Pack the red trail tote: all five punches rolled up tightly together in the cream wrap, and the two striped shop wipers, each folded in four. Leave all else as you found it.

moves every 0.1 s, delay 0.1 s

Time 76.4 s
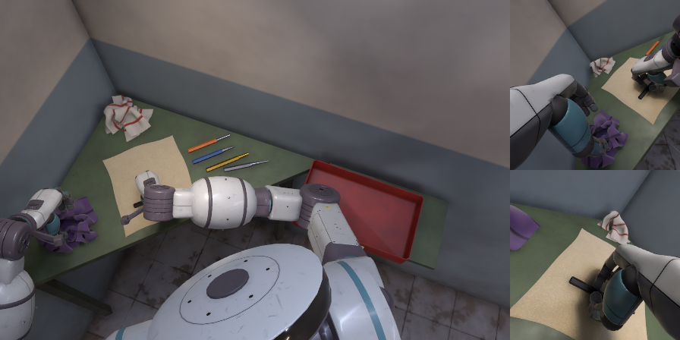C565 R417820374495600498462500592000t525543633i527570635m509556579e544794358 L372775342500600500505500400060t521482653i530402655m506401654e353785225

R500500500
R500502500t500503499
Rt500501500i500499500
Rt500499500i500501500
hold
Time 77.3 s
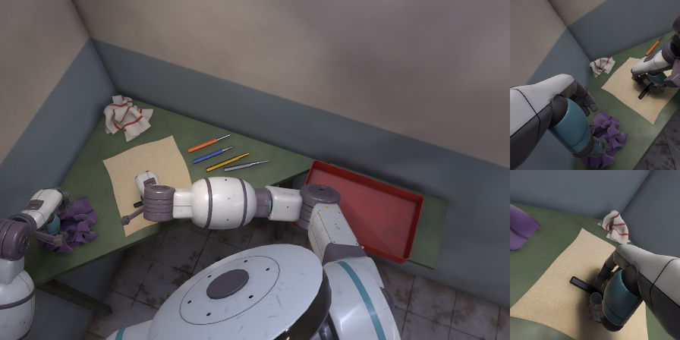C565 R417820374495600498462500592002t524541633i527572635m509556579e544795358 L372775342500600500505500400060t521482653i530402655m506401654e353785225

Rt500493500i499508500m500499508
Rt500496500m500498509
Rm500500508
Ri500501500m500500506
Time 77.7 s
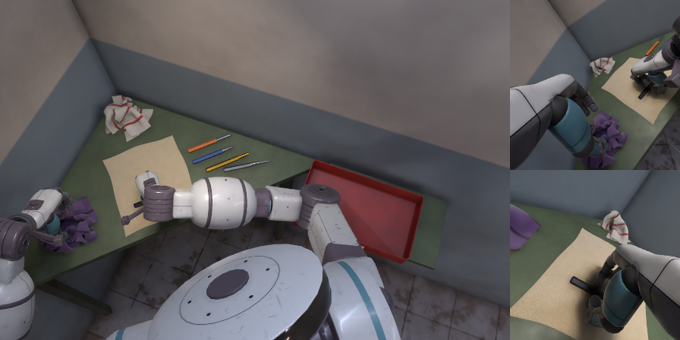C565 R417820374495600498462500592012t524535633i526581635m509554587e544795358 L372775342500600500505500400060t521482653i530402655m506401654e353785225

hold
hold
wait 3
Re501493506
Re502483515
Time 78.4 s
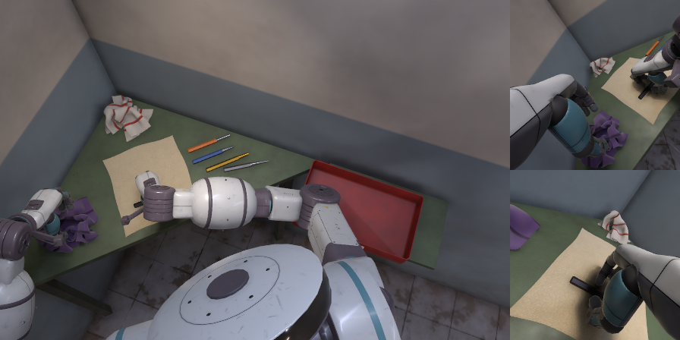C565 R417820374495600498462500592013t524535633i526582635m509554592e544795358 L372775342500600500505500400060t521482653i530402655m506401654e353785225

Re503475522
R500499500e503473523
Re502472522
Re501471520
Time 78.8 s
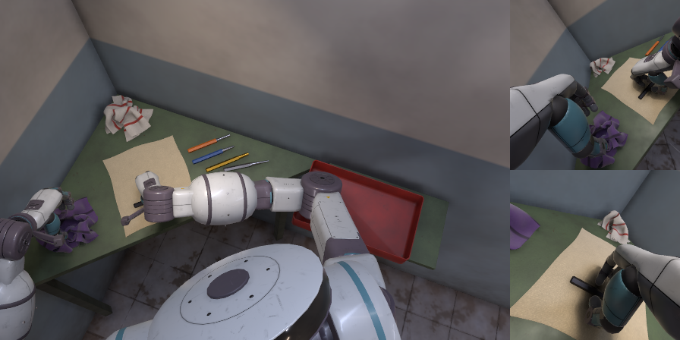C565 R417820374495600499462499593013t524535633i526582635m509554592e545786365 L372775342500600500505500400060t521482653i530402655m506401654e353785225

Re500470519
Re500475516
hold
hold
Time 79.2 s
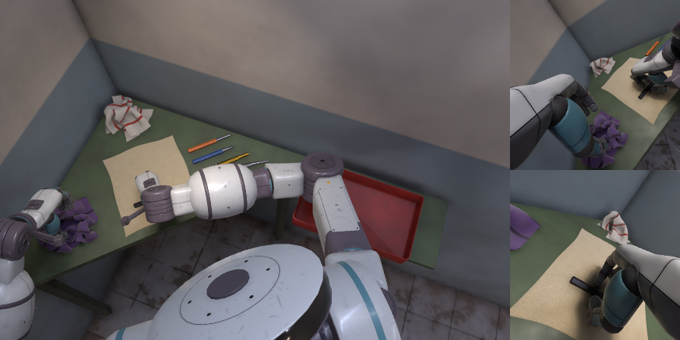C565 R417820374495600499462499593013t524535633i526582635m509554592e545775373 L372775342500600500505500400060t521482653i530402655m506401654e353785225

hold
R500495500
R500489500500500499500
R499481500501500497500
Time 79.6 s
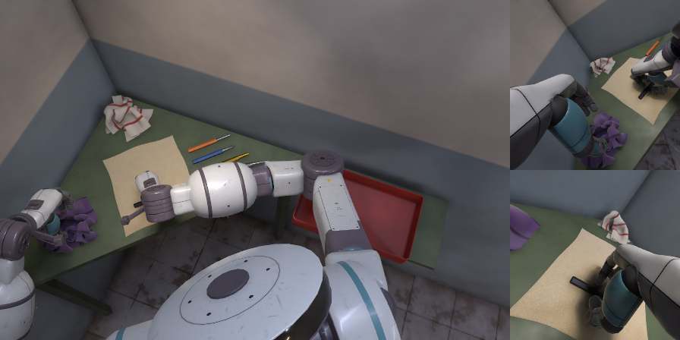C565 R418819374495600498462500593013t524535633i526582635m509554592e545774373 L372775342500600500505500400060t521482653i530402655m506401654e353785225

R499477500501500497500e490485508
R499478500501500497500
R499484500
R499492499
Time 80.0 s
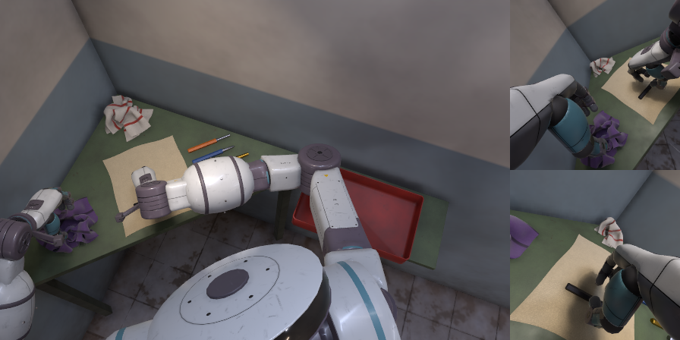C565 R418811374499600500462500593013t524535633i526582635m509554592e542769376 L372775342500600500505500400060t521482653i530402655m506401654e353785225

R500498500500500499500
hold
hold
R500500501
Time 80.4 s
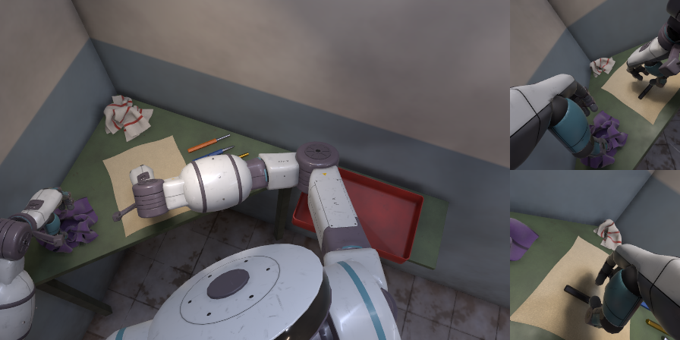C565 R417809374500600500462500593013t524535633i526582635m509554592e541768376 L372775342500600500505500400060t521482653i530402655m506401654e353785225

R502500503 L502500502 B499501501
R504500505 L503500505 B498503502
R504500504 L503500505 B497503502
hold
R501500501 L501500501 B499501501
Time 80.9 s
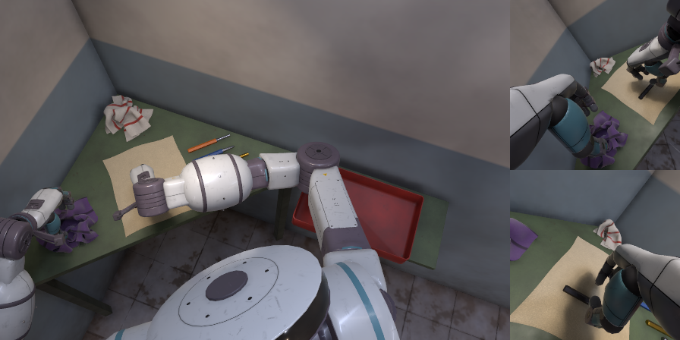C565 R417809374500600500462500592013t524535633i526582635m509554592e541768376 L372775342500600500506500400060t521482653i530402655m506401654e352785225

R502500502500501500500 L502500503500501500500 B499501501
R503500504 L503500505 B498502501
R503500504 L503500504 B498502501
R504500504 L503500504 B497503502
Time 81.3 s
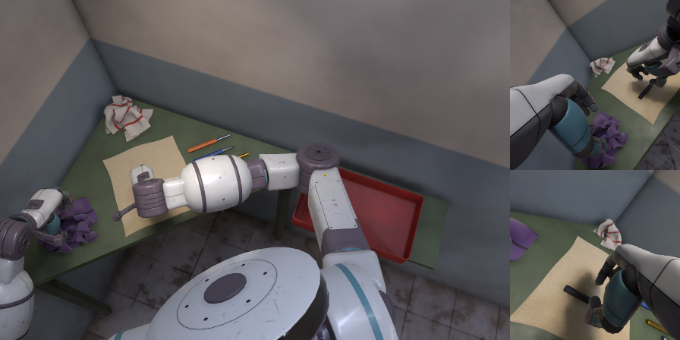C565 R417809374500600500462500593013t524535633i526582635m509554592e541768375 L372775342500600500505500400060t521482653i530402655m506401654e352784225

R505500505 L504500506 B497504503
R506500507500501500500 L505500508500501500500 B496504503
R506500508 L506500509 B495505503
R508501509500501500500 L506500511 B494506504
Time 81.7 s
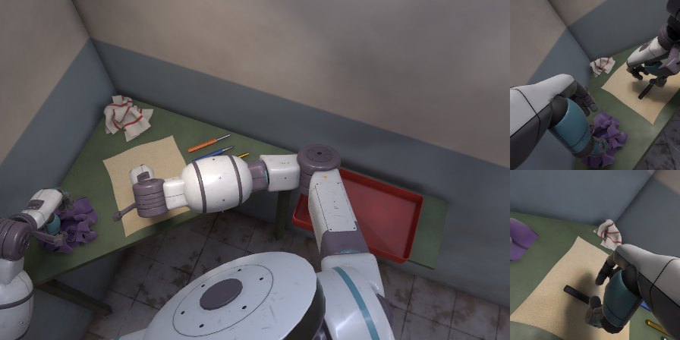C565 R417809374500600500462500593013t524535633i526582635m509554592e541768374 L372775342500600500505500400060t521482653i530402655m506401654e350784225

R509500509e510496502 L507500511 B494506504
R508499510500501500500e510495502 L508500511500501500500 B494506505
R509499511e511496502 L509500512 B494507505
R510501512500501500500e512498501 L509500514501501500500 B493507505
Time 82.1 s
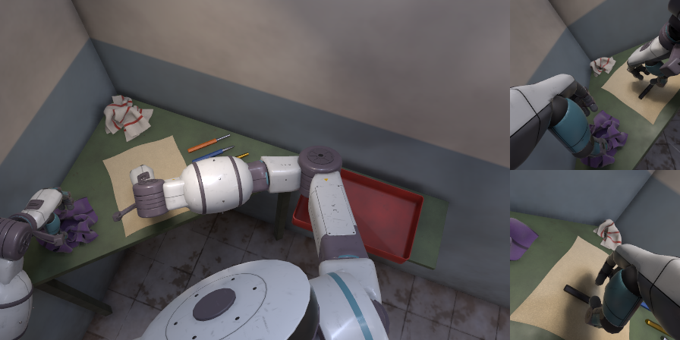C565 R417809374500600500462500592013t524535633i526582635m509554592e542766372 L372775342500600499506499400060t521482653i530402655m506401654e348784226

R510501512500501500500e512498501 L509501514501501500500 B493508505
R511499513e512497502 L509499514500502500500 B493508506
R511499513500501500500e513497502 L509500513 B493508506
R511500513 L509500515 B492508505
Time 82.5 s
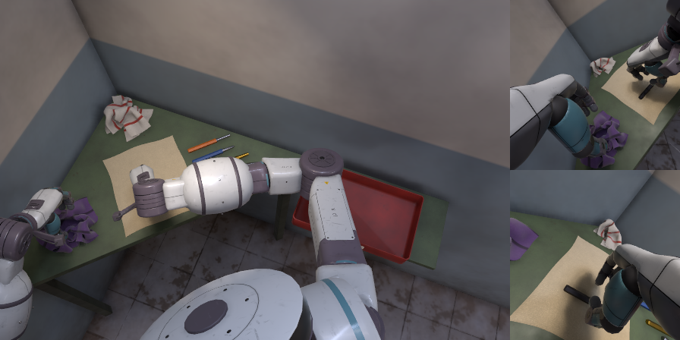C565 R417809374500600500462500592013t524535633i526582635m509554592e542765370 L372775342500600500505500400060t521482653i530402655m506401654e346785226

R511499513500502500500 L510499515501501500500 B492508505
R512500513 L511500515 B492508506
R511500512 L510500514500501500500 B492508506
R511501513500501500500 L509500514500501500500 B492508506
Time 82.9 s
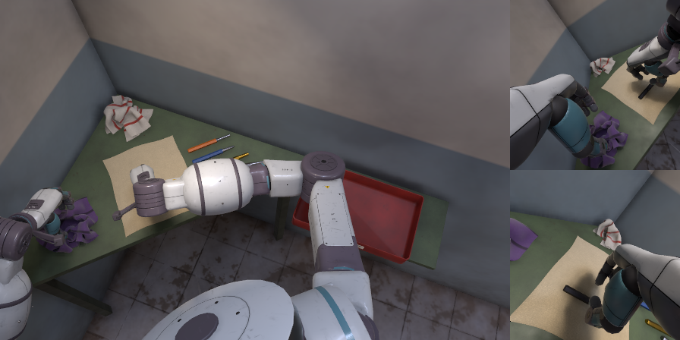C565 R417809374500600500462500593013t524535633i526582635m509554592e543765367 L372775342500600500506500400060t521482653i530402655m506401654e345786227

R511500513 L509500514500502500500 B493508505
R510500512500501500500e511495501 L509500514 B493508505
R510500511e510495501 L509500513 B493507505
R509500511501501500500e510497501 L508500512501501500500 B493507505
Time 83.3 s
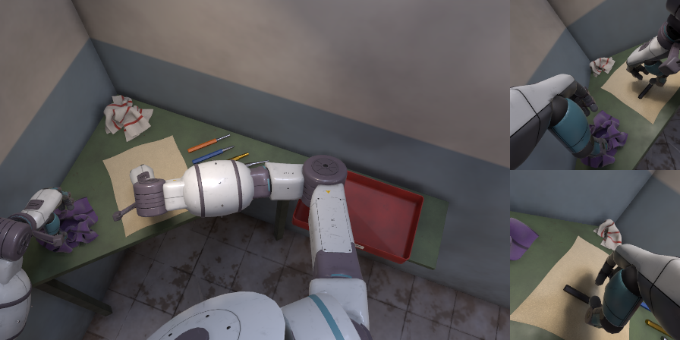C565 R417809374500600500462500592013t524535633i526582635m509554592e544764364 L372775342500600499505499400060t521482653i530402655m506401654e344786228

R509500510500501500500e509498501 L508500511 B494506505
R508499510500501500500 L507499511 B495506504
R507500509500501500500 L506500510500501500500 B495506504
R507501508 L506501510 B495505503
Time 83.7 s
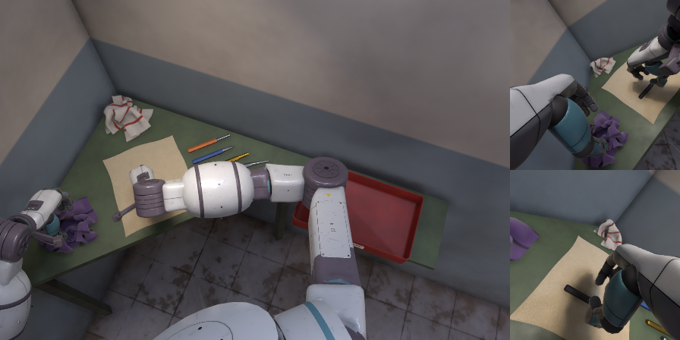C565 R417809374500600500462500592013t524535633i526582635m509554592e544762361 L371775342500600500506500400060t521482653i530402655m506401654e344787228

R506500506500501500500 L505500508 B496504503
R505499506 L505499506 B497504503
R504500505 L504500505 B497503502
R503501504 L502501505 B497502501
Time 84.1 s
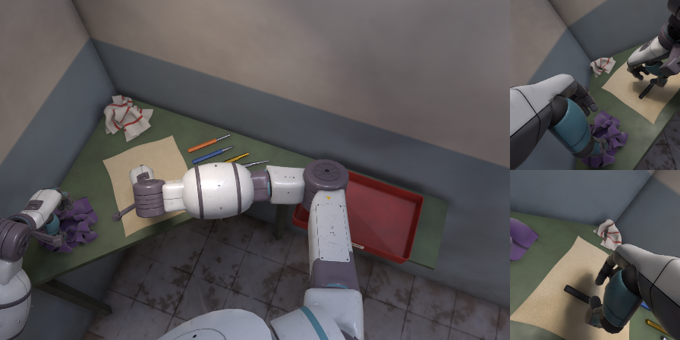C565 R417809373500600500462500592013t524535633i526582635m509554592e544762359 L371775342500600500506500400060t521482653i530402655m506401654e343787229

R502500502 L502500503 B498501501
R502500501 L502499501500501500500
hold
hold
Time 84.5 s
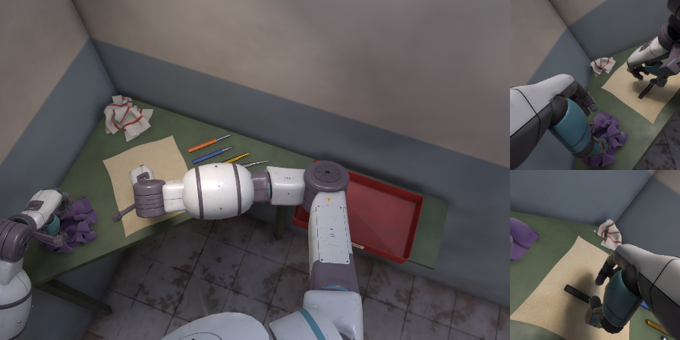C565 R417809373500600500462500592013t524535633i526582635m509554592e544762359 L372775342500600500505500400060t521482653i530402655m506401654e344787229

hold
L500500500
hold
hold
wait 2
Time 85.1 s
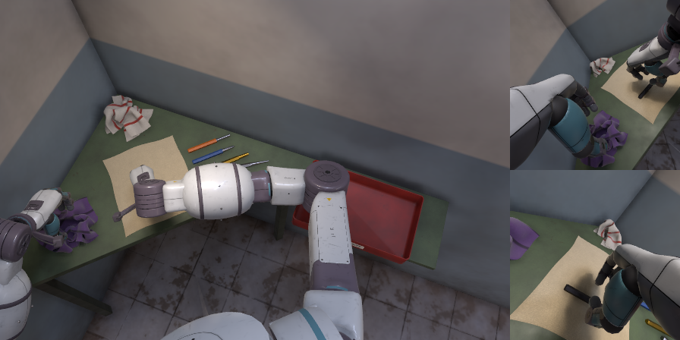C565 R417809373500600500462500592013t524535633i526582635m509554592e544762359 L372775342500600500505500400060t521482653i530402655m506401654e344787229

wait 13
R506500507500500499500
R514500515501500498500
R522500526501500497500
R528500532502499496500e523488502
